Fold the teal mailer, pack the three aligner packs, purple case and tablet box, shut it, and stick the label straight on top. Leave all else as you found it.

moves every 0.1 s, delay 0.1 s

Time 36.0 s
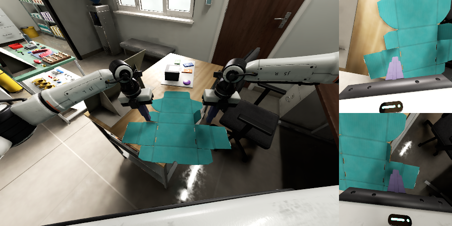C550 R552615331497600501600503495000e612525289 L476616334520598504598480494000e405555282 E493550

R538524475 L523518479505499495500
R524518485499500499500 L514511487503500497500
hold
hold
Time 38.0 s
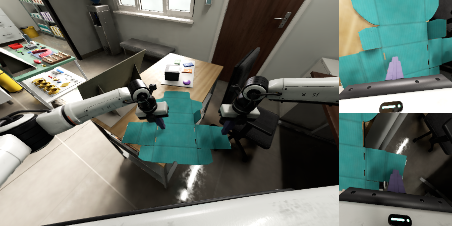C550 R567623320500600500600500495000e623528278 L494626330526596510597475493000e411562283 E493550

L517517509
L509515505
L503510502
L500506500
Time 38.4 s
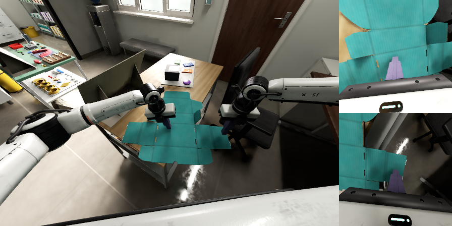C550 R567623320500600500600500495000e623528278 L500632334526596510597475493000e420565286 E493550

L498505500
L491505500
L482505501
L475505501
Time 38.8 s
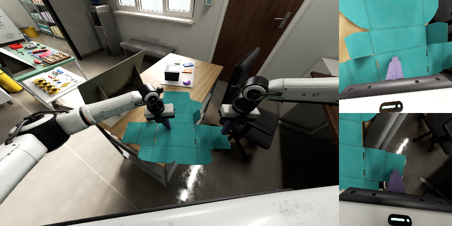C550 R567623320500600500600500495000e623528278 L499632334527596511596474493000e419565285 E493550

L474505501
L475505501
L476506501
L481506501
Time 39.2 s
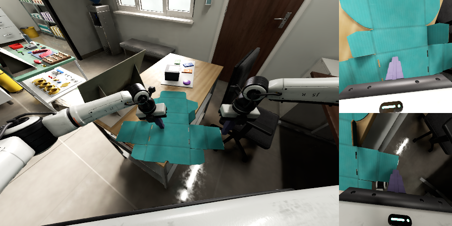C550 R567623320500600500600500495000e623528278 L490632335527596511596474493000e412565283 E493550

L487506500
L493506499
L496507499
L497508499
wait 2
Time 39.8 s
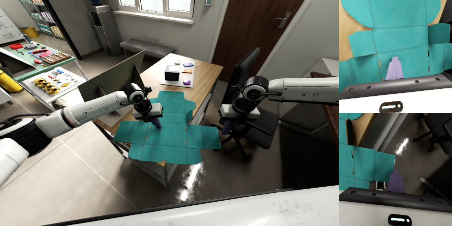C550 R567623320500600500600500495000e623528279 L487632335527596511596474493000e409564282 E493550

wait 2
R503515498500501500500e503511498
R506528495500503500500e503516498
R505528496e501513500
R500519500e498508503
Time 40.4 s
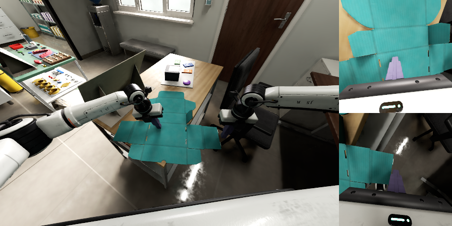C550 R569631319500600500600500492000e623532278 L487633335527596511596474493000e409564282 E493550

R494510501e496502506
R491503501
R494496502
R498492501
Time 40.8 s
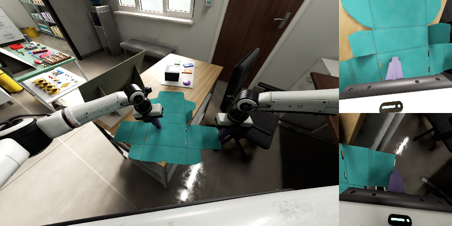C550 R567635319501600500600499492000e622534281 L487633335527596511596474493000e409565282 E493550

R497489501
R496487501500500502500
R494483502500500503500
R490479502500500504500
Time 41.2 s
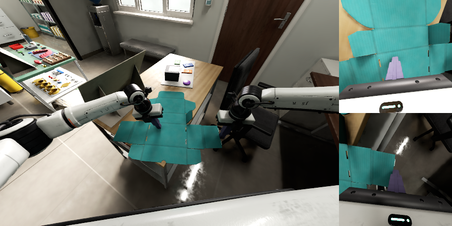C550 R566630319499600500600501492000e623533280 L487633335527596511596474493000e409565282 E493550

R483477502501500506500
R476478503501500507500
R468482504500500507500
R463487504500500507500
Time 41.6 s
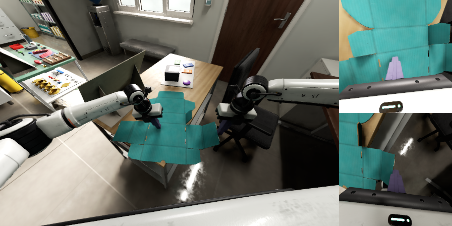C550 R559621320492600501599508492000e623531278 L486633335526596511596474493000e409565282 E493550

R464495504501500507500e490497512
R468502503501500506500e490498512
R475504502500500504500
R486503502
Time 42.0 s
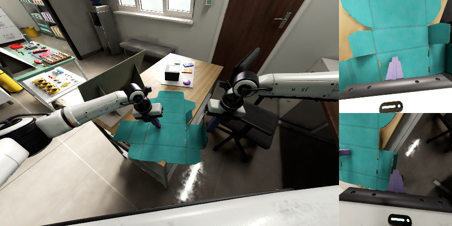C550 R545618321484599502598516492000e619529284 L486633335526596511596474493000e409564282 E493550

R509501500
R531498498500500500500
R542497497500500497500
R540496501499500493500
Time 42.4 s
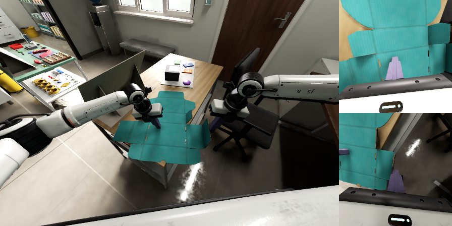C550 R552618321484599501598516492000e621530281 L486633335526596511596474493000e409564282 E493550

R521490523499500492500
R500484545499500492500e472486532
R479486549499500493500e459486543
R464491542500500494500e452490543
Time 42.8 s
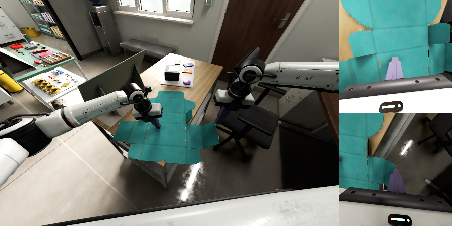C550 R558612333494600500599506492000e619527283 L486632335526596511596474493000e409564282 E493550

R452497532500500496500e449495539
R449501524500500497500e450498532
R466502513
hold
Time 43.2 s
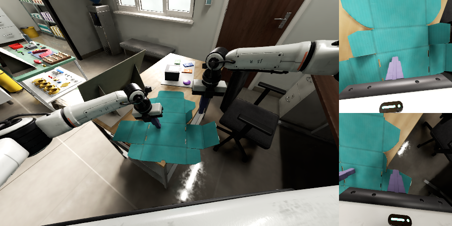C550 R540611344500600499600500492000e597525300 L486632335526596511596474493000e409564282 E493550

R499501501
hold
hold
hold
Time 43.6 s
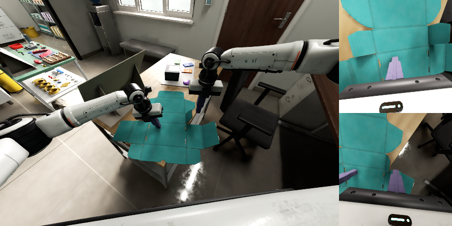C550 R537612345500600500600500492000e595525301 L486632335526596511596474493000e409564282 E493550

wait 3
R501501501
hold
R500501501
hold
hold
R498512501
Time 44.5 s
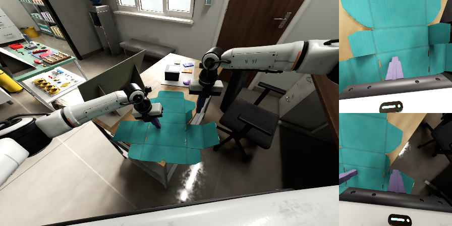C550 R537612345500600500600500492000e595525301 L486632335526596511596474493000e409564282 E493550

R496522501
R497523501
R498517501
R495509501
